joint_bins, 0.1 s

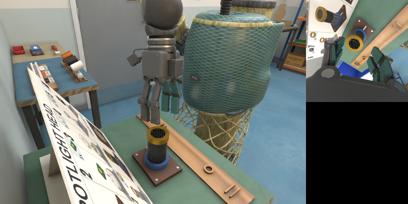R joints 142 1 55 98 142 50 144, 638 235 166, 12 20 -97, -97 -20 -16, 72. Torso joints 456. Camera 904 517 420, -56 -66 -51, -77 63 3

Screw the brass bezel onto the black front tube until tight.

133 135 127 139 123 112 134 164 127
